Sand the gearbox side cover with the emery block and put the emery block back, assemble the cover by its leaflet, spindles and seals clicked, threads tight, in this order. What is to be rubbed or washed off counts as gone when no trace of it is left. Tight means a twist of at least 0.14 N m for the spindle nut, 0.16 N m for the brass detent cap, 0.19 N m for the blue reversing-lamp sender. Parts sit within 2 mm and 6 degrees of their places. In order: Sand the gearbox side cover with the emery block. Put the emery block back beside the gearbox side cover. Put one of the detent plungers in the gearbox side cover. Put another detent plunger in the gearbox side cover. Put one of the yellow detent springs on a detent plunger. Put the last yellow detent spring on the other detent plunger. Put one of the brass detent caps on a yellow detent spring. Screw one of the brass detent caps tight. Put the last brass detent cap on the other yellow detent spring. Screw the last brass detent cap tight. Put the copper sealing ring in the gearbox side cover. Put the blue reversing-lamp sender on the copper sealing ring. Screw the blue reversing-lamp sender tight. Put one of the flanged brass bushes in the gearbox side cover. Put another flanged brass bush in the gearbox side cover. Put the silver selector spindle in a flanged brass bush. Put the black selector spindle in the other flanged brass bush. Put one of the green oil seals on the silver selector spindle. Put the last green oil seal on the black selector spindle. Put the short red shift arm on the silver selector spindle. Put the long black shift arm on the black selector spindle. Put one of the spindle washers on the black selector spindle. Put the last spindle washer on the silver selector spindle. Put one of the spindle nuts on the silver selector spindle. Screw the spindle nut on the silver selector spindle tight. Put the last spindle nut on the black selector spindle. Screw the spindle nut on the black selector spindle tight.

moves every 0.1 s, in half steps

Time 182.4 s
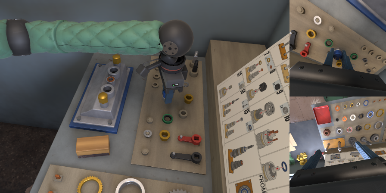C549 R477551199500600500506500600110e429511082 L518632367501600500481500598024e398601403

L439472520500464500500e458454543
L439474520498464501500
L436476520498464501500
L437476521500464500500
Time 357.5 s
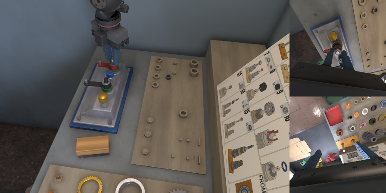C549 R467551168500600500526500597110e397512064 L476618393500600500576500435027e367500416

L497492500500426500500e517496496
L497496500500410500500e522494495
L499496498500404500500
L499496498500404500500
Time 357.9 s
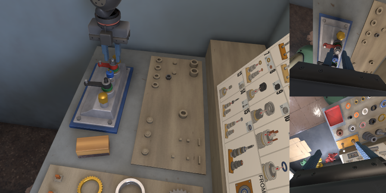C549 R467551168500600500526500597110e397511064 L476617393500600500600500494027e368497414

L497498500500408500500
L496496498500408500500
L496496498500406500500
L496496498500404500500e522490492
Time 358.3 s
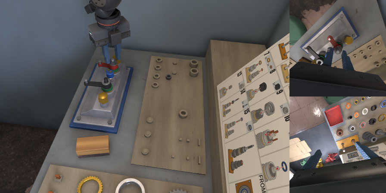C549 R466551168500600500526500597110e397511064 L476617393500600500581500559027e370494413

L499496498500404500500
L499496498500406500500
L497496500500404500500
L497496500500404500500
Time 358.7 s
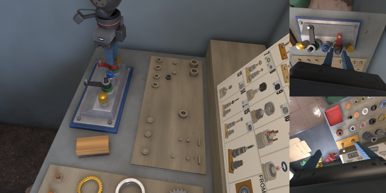C549 R467551168500600500526500597110e397512064 L476617393500600500531500595027e372490411

L497496500500412500500e525486489
L497496500500448500500
L497496497500480500500
hold
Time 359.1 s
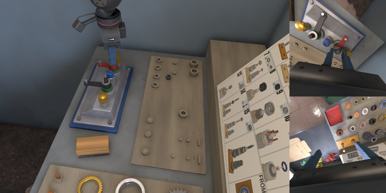C549 R467551168500600500526500597110e397512064 L476617393500600500479500598027e375486409

hold
L497496500500500497473
hold
L499494498500500500500
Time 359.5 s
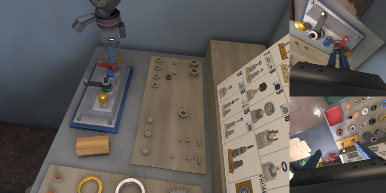C549 R466551169500600500526500597110e397512064 L476617393501600500479500598012e374486408

hold
hold
hold
L496500498
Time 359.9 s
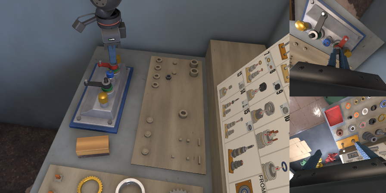C549 R467551168500600500526500597110e397512064 L476617393500600500479500598010e375486409

L496506498
L499510498
L499514498
hold
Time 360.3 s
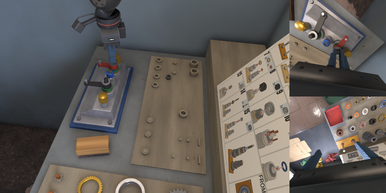C549 R466551168500600500526500597110e397512064 L476617393500600500479500598010e375487409

hold
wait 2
L499508498
L499502498
L499496498
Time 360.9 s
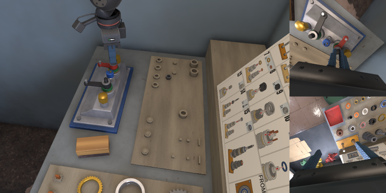C549 R467551168500600500526500597110e397512064 L476617393500600500479500598010e375487409

L499490498
hold
hold
hold
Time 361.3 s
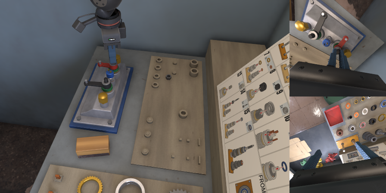C549 R467551169500600500526500597110e397512064 L476617393500600500479500598010e375486409

hold
hold
L499492498
L499496498
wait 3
L499496498500500500519
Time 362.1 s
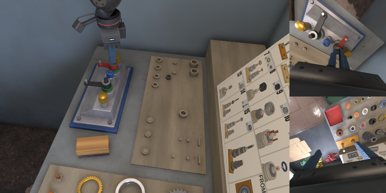C549 R466551168500600500526500597110e397512064 L476617393500600500479500598010e375486409

hold
hold
hold
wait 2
L496472498
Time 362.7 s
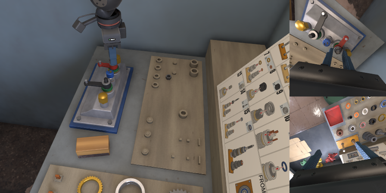C549 R466551168500600500526500597110e397512064 L476617393500600500479500598029e375486409

L500450500
L521450503502490499500
L542468509500480500500
L560506512500472500500
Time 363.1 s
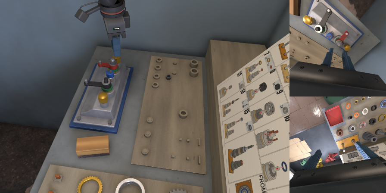C549 R466551168500600500526500597110e397512064 L479609393500600500474500597029e374485408

L572536518500468500500e571568516
L575552518500466500500
L574550516500464500500
L573548515500466497500
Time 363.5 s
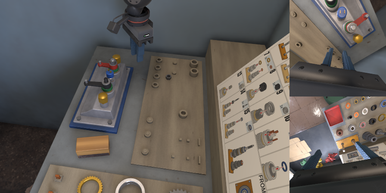C549 R467551169500600500526500597110e397511064 L498619398499600499448500586029e388500412

L570546515500466497500
L566544513502468499500e548628517
L563542513502472499500e540646516
L552536512502476499500e515668518
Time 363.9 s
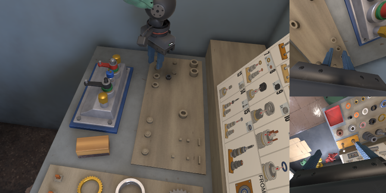C549 R466551168500600500526500597110e396512064 L511628400499600499432500573029e397523415

Re511504507 L533526511502480499500e499682517
L520516512502486499500e488692507
L516512510502488499500e488702495
L515516503502488499500e503680482
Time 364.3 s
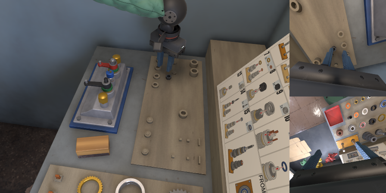C549 R466551169500600500526500597110e396511064 L520634404500600499422500562029e396555417

L520518502502488499500e519636473
L523512499502490499500
L514508498502492499500
L504502499
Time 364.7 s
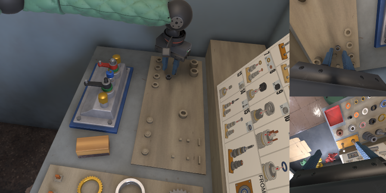C549 R467551168500600500526500597110e396511064 L525638404500600500417500556029e398573413

hold
hold
hold
hold
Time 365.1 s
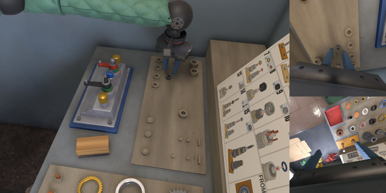C549 R466551168500600500526500597110e396511064 L525638404500600500417500556029e399573413

L496500501
L494518502
L491538502
L491540502
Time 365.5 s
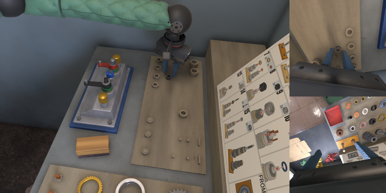C549 R467551168500600500526500597110e396511064 L525643404500600500417500556029e398575413

L494528500
L497512500
hold
hold
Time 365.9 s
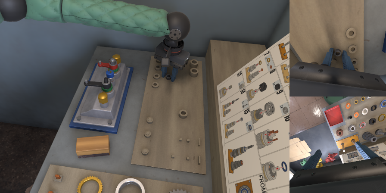C549 R467551168500600500526500597110e396511064 L525648404500600500417500556029e399578412

hold
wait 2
L496496501500500500471
hold
hold
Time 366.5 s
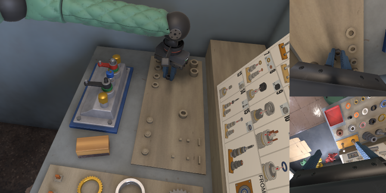C549 R467551168500600500526500597110e396511064 L525648405500600500417500556018e399578412

hold
L496490498
L494480500
L486462496500496500500
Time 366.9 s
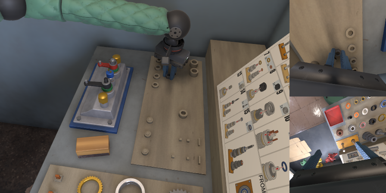C549 R467551168500600500526500597110e396511064 L525646404500600500417500555018e398577412

L470440486500488500500
L462438480500484500500e487434519
L463456484500484500500e492428515
L468474487498488501500e502410509
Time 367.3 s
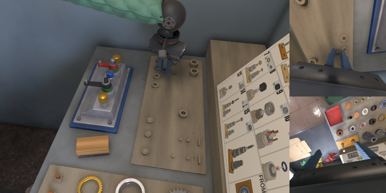C549 R466551168500600500526500597110e396512064 L520636401500600501412500547018e395559417

L473480489497490500500
L473478489499490498500
L471476488499488498500e511416491
L470474483499486498500
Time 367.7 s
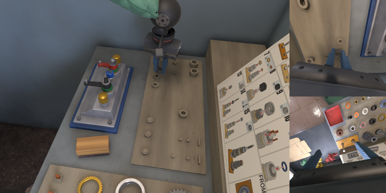C549 R467551168500600500526500597110e396512064 L515633398500600500408500538018e398529415

L456468472500480500500
L439458462500472500500
L431450458500466500500
L429450455498464501500
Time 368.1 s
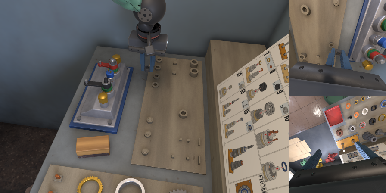C549 R466551168500600500526500597110e396512064 L504626391501600500402501520018e394508412

L431452456498466501500
L433452457500466500500
L431452458500464500500e481426474
L431454458500464503500e482430473
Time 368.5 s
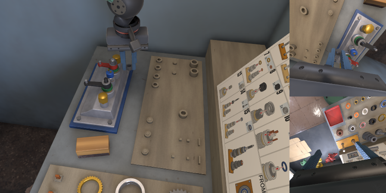C549 R467551168500600500526500597110e397511064 L488615381501600501400501490018e387488407

L433454457500466503500e472450482
L436456457498466501500e467460486
L439474462500468500500e480468485
L449496470500476500500e497476487
